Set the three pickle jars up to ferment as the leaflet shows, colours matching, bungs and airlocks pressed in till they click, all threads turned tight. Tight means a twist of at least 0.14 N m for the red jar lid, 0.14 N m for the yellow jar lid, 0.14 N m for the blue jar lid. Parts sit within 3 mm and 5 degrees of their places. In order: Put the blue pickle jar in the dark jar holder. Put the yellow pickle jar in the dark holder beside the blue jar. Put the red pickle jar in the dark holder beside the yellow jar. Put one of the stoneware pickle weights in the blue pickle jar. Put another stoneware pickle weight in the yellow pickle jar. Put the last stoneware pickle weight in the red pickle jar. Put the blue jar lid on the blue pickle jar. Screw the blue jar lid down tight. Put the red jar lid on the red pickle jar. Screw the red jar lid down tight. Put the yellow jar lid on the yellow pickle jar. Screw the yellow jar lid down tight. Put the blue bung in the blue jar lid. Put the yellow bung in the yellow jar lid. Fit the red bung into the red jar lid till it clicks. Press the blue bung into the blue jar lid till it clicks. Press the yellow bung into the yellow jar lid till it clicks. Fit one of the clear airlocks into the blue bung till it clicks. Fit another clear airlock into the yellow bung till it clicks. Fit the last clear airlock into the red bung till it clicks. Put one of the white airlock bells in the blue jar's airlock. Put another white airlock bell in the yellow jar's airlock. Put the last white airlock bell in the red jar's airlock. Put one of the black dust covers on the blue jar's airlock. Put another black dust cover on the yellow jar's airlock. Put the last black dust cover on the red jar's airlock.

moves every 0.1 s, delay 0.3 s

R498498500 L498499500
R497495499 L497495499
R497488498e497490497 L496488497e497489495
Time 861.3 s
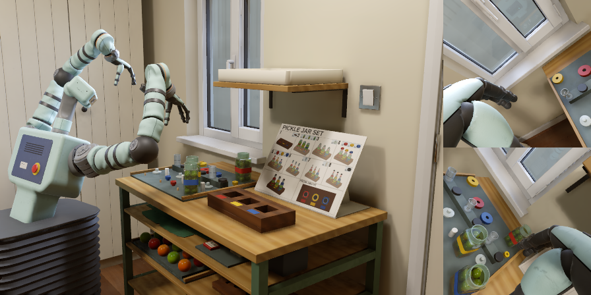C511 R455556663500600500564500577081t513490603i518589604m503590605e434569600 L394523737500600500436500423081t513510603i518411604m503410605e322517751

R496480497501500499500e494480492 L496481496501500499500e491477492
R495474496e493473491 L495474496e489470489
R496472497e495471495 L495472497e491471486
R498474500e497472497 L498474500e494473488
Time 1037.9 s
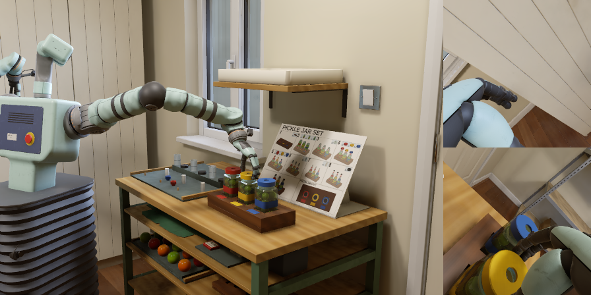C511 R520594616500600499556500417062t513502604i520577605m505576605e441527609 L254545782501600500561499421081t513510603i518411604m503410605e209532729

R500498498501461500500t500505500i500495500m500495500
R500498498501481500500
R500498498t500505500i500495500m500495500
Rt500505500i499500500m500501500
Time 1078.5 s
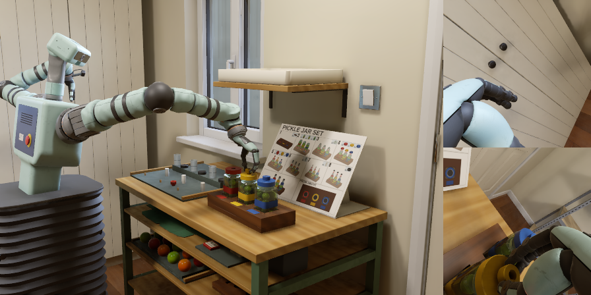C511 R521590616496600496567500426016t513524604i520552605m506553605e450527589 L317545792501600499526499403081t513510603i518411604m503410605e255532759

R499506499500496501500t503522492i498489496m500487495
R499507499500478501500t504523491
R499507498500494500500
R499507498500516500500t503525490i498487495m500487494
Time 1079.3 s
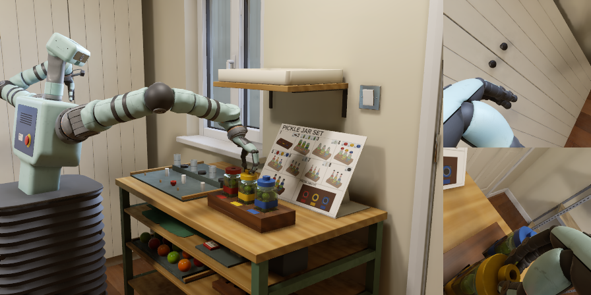C511 R520591616496600496561499421015t513524604i521552605m506553605e451528591 L316545791501600500526499403081t513510603i518411604m503410605e255532759

R499497499
R499494499t502523491i497489496m500489495
Rt502522492m499489495
Rt501521493m499489496
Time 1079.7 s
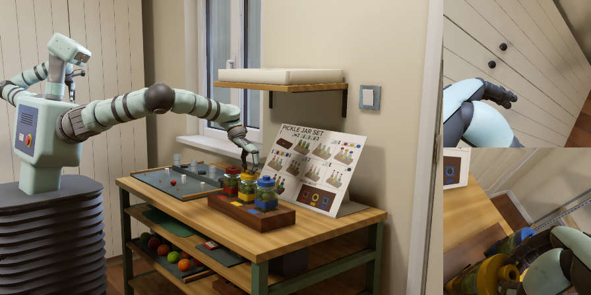C511 R521591616496600495567499426016t513524604i521551605m505553604e450528589 L317545792500600500526499403081t513510603i518411604m503410605e255532759

Rt501520493i498490497
Rm499490496
Rt502519494i499490497
Rt501518494i499491497
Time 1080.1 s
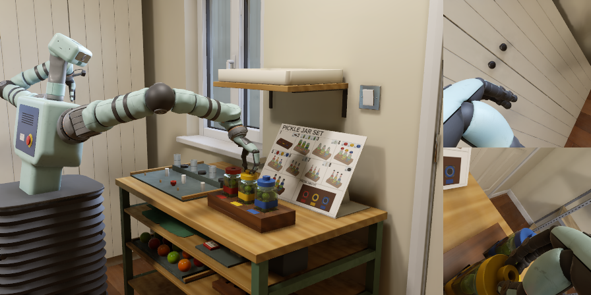C511 R521591616495600495567500426016t513524604i520552605m506553605e450527589 L317545792500600500526500403081t513510603i518411604m503410605e255532759

Rt501517495m499491496
R498498500i499492497
R498500500
R499501500t501517495
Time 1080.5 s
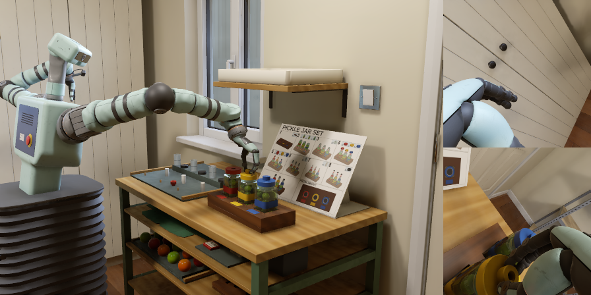C511 R521590616496600495567500426016t513523604i520552605m505553605e450527589 L317544792500600500526500403081t513510603i518411604m503410605e255532759

R499501499t501513496i499495498m500494497
Rt500504499i499498499m500498499
Rt500499500i500501500m500501500
Rt500499500i500501500m500501500
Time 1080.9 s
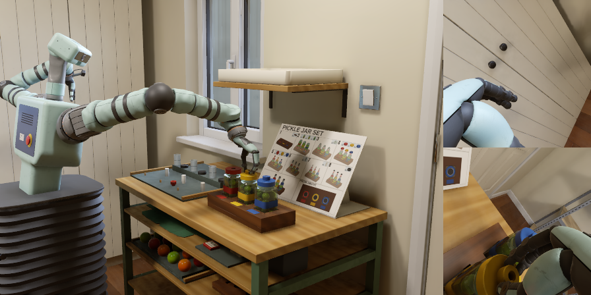C511 R521591616496600496567500426016t512523604i521551605m505553605e450528589 L317545792500600500526499403081t513510603i518411604m503410605e255532759

Rt500499500i500502500m500502500
Rt500498500i500503500m500503500
Rt500495500i500508500m500506500
Rt500493500i500510500m500506500
Rt500493500i499510500
R499500500i499507500
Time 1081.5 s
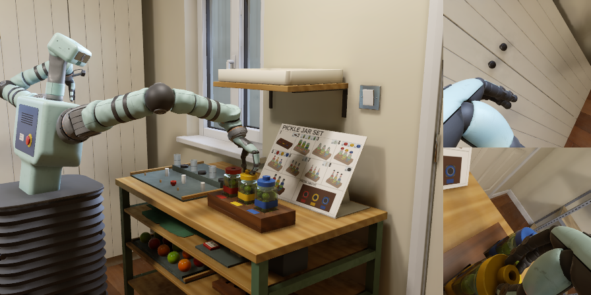C511 R521591616496600496567500426021t512521604i521554605m505555605e450528589 L317545792500600500526499403081t513510603i518411604m503410605e255532759

R499498500501500499500t501494500i499507500m501503500
R499492499503499498500t501494500
R498484500504499496500t500498500i500501500
R494476504503499497500t500502500i500497500m500501500
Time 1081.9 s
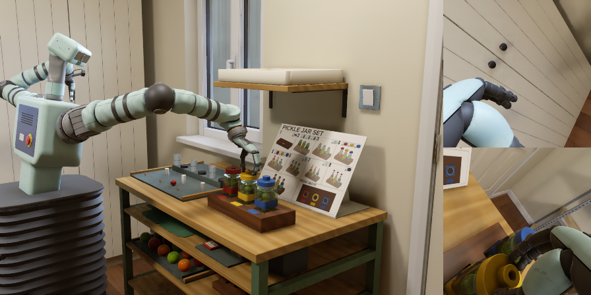C511 R521591616496600496567500426034t512515604i520563605m505561605e450528589 L317545792500600500526499403081t513510603i518411604m503410605e255532759

R489472510501498499500t500504500
R481478521500496500500
R473488531500494500500
R467499538500490500500
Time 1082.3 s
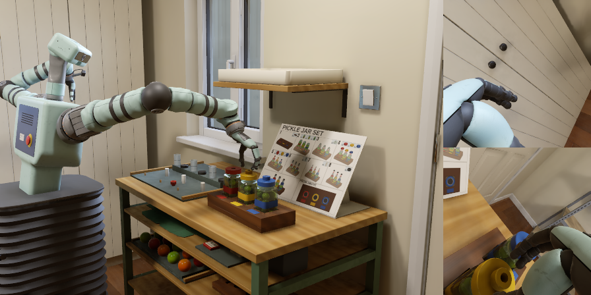C511 R520585617500600500568500427041t513512604i520567605m506564605e448526585 L317545792500600500526500403081t513510603i518411604m503410605e255532759

R463509542500486501500
R461516543500483501500e504497509
R461519544500480501500e506497513
R462519544500479501500
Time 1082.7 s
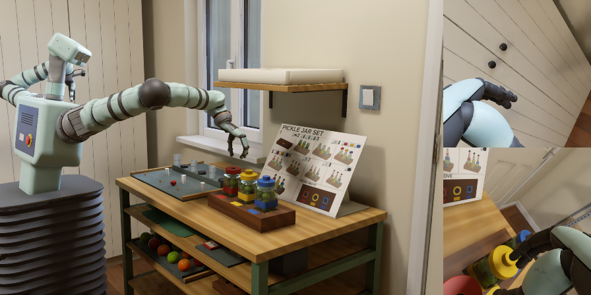C511 R509580630501600500575499434037t513514604i520565605m506564605e447524585 L317545792500600500526499403081t513510603i518411604m503410605e255532759

R462520544501478501500
R461521544501477501500
R461520543501476501500
R461520543501477501500
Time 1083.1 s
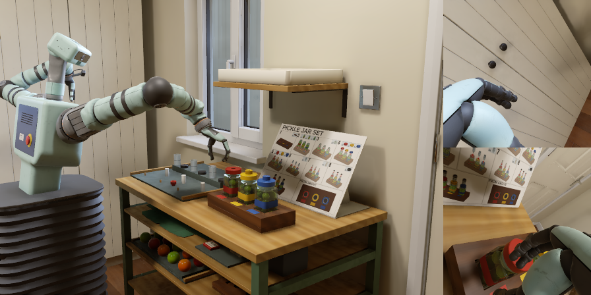C511 R492588649501600499591499458037t513514604i520565605m506564605e449523591 L317545792500600500526499403081t513510603i518411604m503410605e255532759

R461520543501478501500
R461521543500480501500
R461521544500482501500e509509547
R463520543501485501500e505509549
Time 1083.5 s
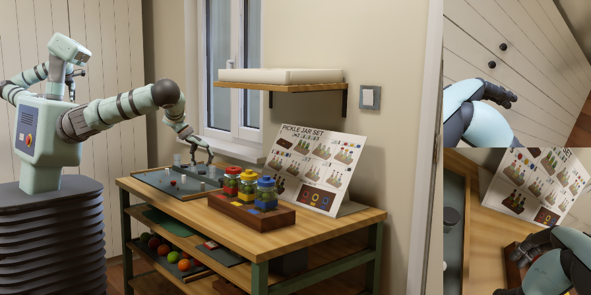C511 R476597669501600500600499493037t513514604i520565605m506564605e454525602 L317545792500600500526499403081t513510603i518411604m503410605e255532759

R464519541501488501500
R468516536501492501500
R473514529501495501500
R481511519
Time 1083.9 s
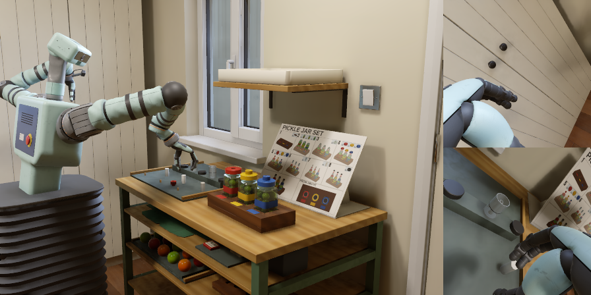C511 R459607689500600499598500519037t513514604i520565605m506564605e458528622 L317545792500600500526499403081t513510603i518411604m503410605e255532759

R489508510501499500500
R495504504
hold
hold
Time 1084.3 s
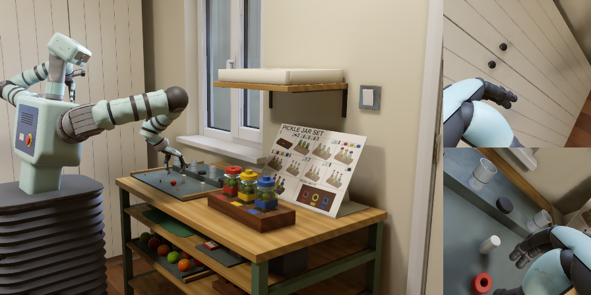C511 R448613702500600499596500528037t513514604i520565605m506564605e457533639 L317545792500600499526499403081t513510603i518411604m503410605e255532759

hold
hold
hold
R501499498
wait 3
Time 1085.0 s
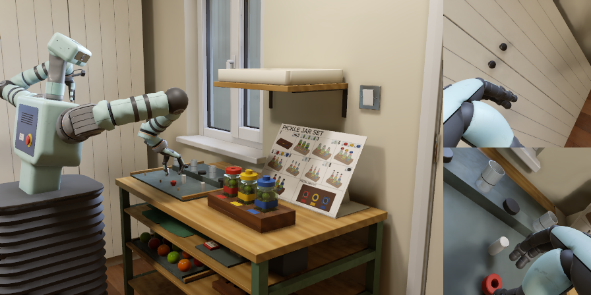C511 R446615704500600500596500528037t513514604i520565605m506564605e457534641 L317545792501600499526499403081t513510603i518411604m503410605e255532759

R500503498
R499509497
R499513498
R500515498
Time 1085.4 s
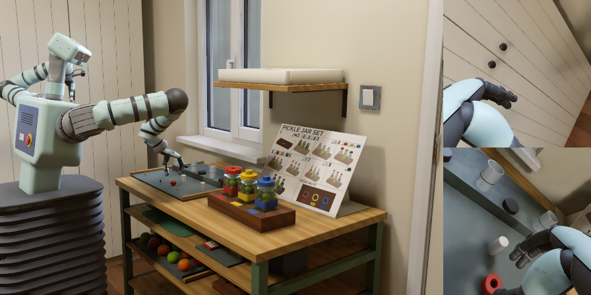C511 R447615703500600500596500528037t513514604i520565605m506564605e457534641 L317545792501600499526499403081t513510603i518411604m503410605e255532759

R499513498
R499509499t500502500i500498500m500498500
R500504499t500507500i500492500m500492500
Rt500511500i500489500m500488500
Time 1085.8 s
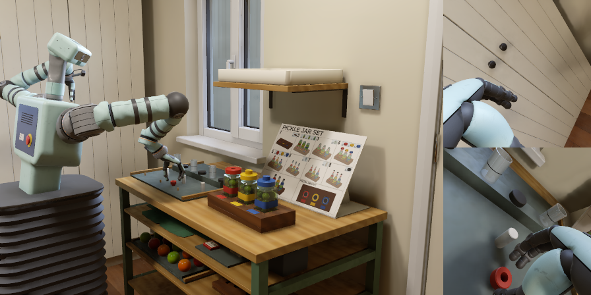C511 R447622703500600500596500528037t513514604i520565605m506564605e457538642 L317545792501600499526499403081t513510603i518411604m503410605e255532759

Rt500510500i500489500m500493500
Rt500503499i500499500m500499499
Rt500508498i500499499m500497498
Rt501512496i499497498m499494497
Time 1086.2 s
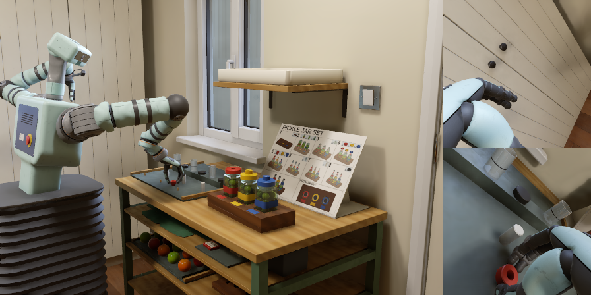C511 R447624703500600500596500528021t513522604i520556605m506555605e457540643 L317545792501600499526499403081t513510603i518411604m503410605e255532759

Rt500508498i499497499m500495499
Rt500508498i500496499m500494498
hold
hold
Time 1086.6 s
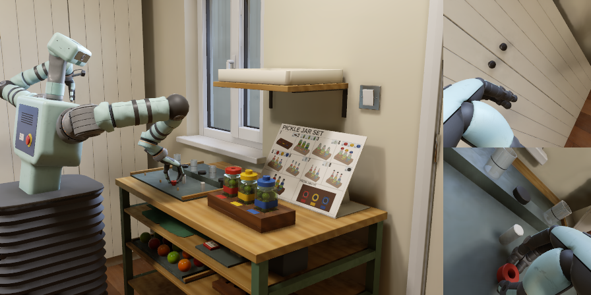C511 R447624703500600500596500528018t513525604i520556604m505555604e457540643 L317545792501600499526499403081t513510603i518411604m503410605e255532759

R501492497
R504485494
R511481486500501500500
R519479477500502500500
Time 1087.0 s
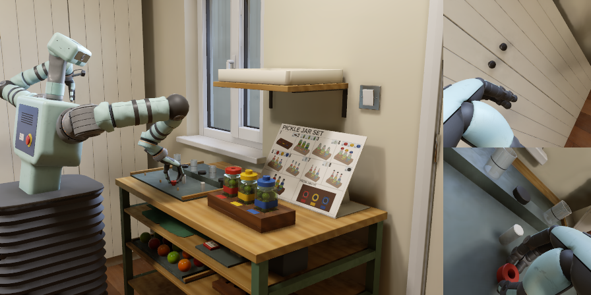C511 R447623703500600500596500528018t513524604i520555604m506555605e457540643 L317545792501600499526499403081t513510603i518411604m503410605e255532759

R528476469500503500500t501509497i499496499
R533475463500505500500t501511497i499495499m499493498
R536474460500507500500t501512497i499494499
R537474459499509500500t501513497m499492498
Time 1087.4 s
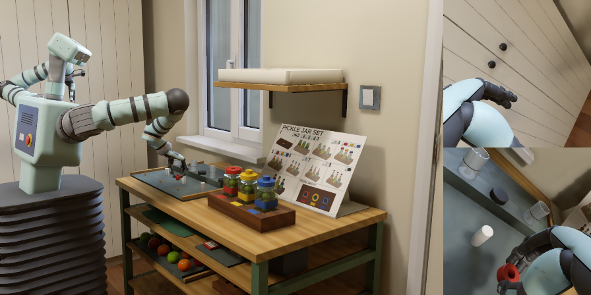C511 R453615696500600500597500526018t513524604i520555604m506555605e458534634 L317545792501600499526499403081t513510603i518411604m503410605e255532759

R537474459499510500500t501514496i499494498m500492497
R537475459500510500500i499493498m500491497
R537475459500510499500
R537475458499511499500
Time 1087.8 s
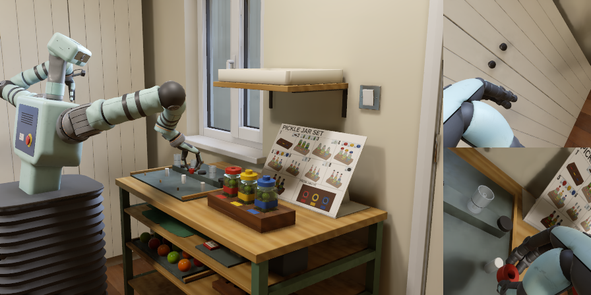C511 R469604678500600500599500515017t513525604i520554605m505554605e457527610 L317545792501600499526499403081t513510603i518411604m503410605e255532759

R536475458499510500500
R536475459500509500500
R536477461500507500500
R534481462499506499500
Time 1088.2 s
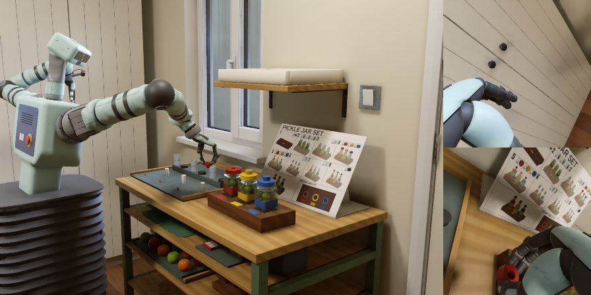C511 R486593659500600500600500499017t513525604i520554605m505554605e450525591 L317545792501600499526499403081t513510603i518411604m503410605e255532759

R529489467499504499500
R523497474
R514504484500501499500
R506508492t501512497i499495499m500493497
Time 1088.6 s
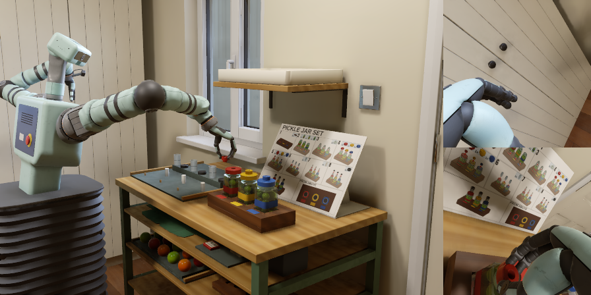C511 R502584642500600500599500489017t513525604i520554605m505554605e444525580 L317545792501600500526499403081t513510603i518411604m503410605e255532759

R502506497t500511497i499496499
Rt500510498m500494498
Rt500510497
hold
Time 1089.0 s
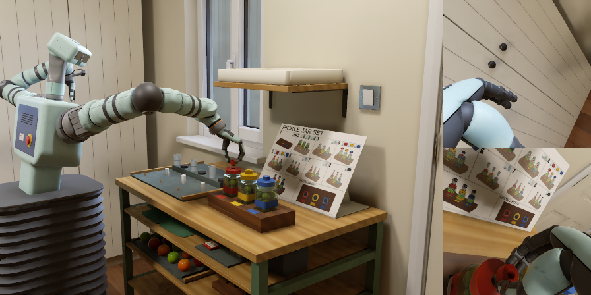C511 R508587636500600500599500488017t513524604i520554605m505554605e443527578 L317545792500600500526499403081t513510603i518411604m503410605e255532759

hold
hold
R498498500
hold
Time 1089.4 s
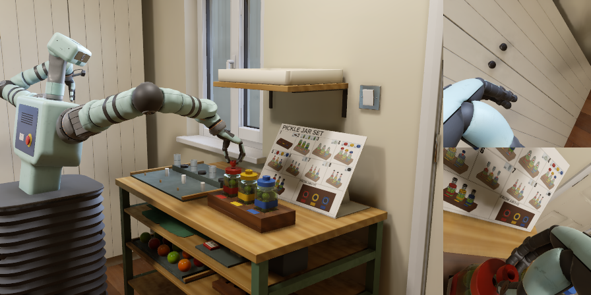C511 R508587636500600500599500488018t513524604i520554605m506554605e443527578 L317545792500600500526499403081t513510603i518411604m503410605e255532759

hold
hold
R500500499
R500501498
R500502498
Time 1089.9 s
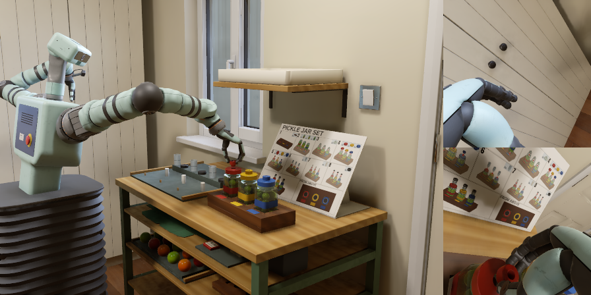C511 R507587636500600500599500488018t513524604i520554605m506554605e443527578 L317545792500600500526499403081t513510603i518411604m503410605e255532759

R499503499
R499502500
R499501500
R499501499
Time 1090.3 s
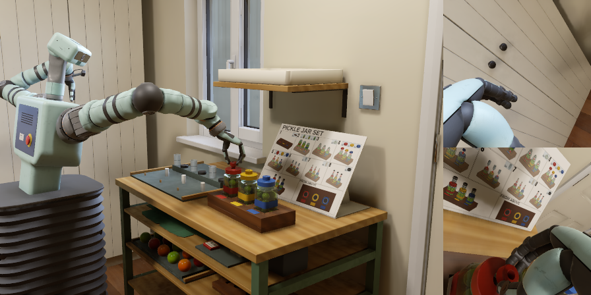C511 R508588636500600500599500488018t513524604i520554605m506554605e443527578 L317545792500600500526499403081t513510603i518411604m503410605e255532759

R499501499t501511497
Rt501513497i499495499m499492497
Rt502514496i499494499
Rt502515495i499494498
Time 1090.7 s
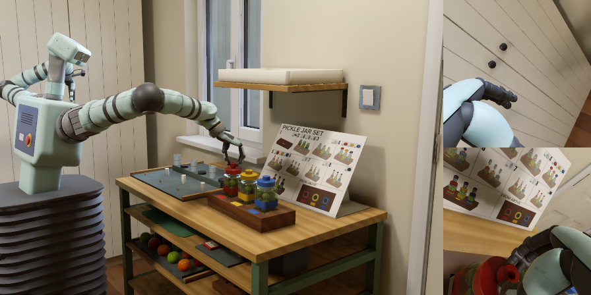C511 R508589636501600500599500488018t513524604i520554605m506554605e443527578 L317545792501600500526499403081t513510603i518411604m503410605e255532759

hold
R500501499500502501500m500491497
R500500499500508500500
R499499499500514500500
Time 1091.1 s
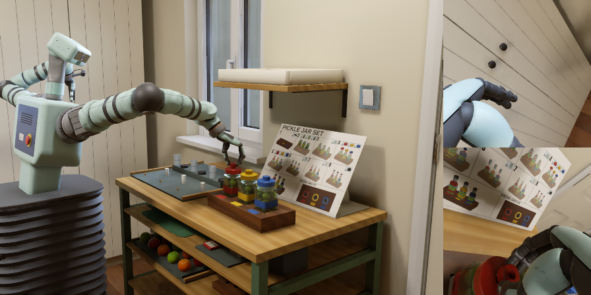C511 R508589636501600500599500488017t513525604i519554605m505554605e443527578 L317545792501600500526499403081t513510603i518411604m503410605e255532759

R499500500500514500500
R499501500500510500500
R499499499500505500500t500510498i500496499m500494497
R499498499
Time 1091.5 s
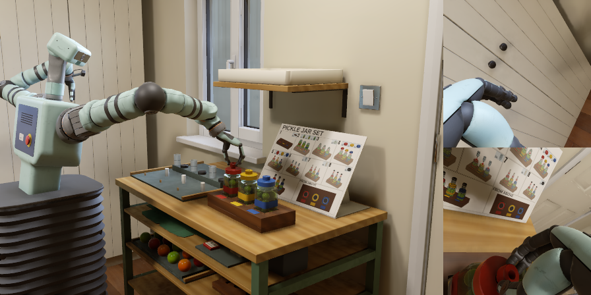C511 R508589636500600500597500474017t514525604i519554605m505554605e445527580 L317545792500600500526499403081t513510603i518411604m503410605e255532759

hold
Rm500494498
R499499499500499500500t500513496i499495499m500493497
R499498499500491500500t501521492i498491497m500489495
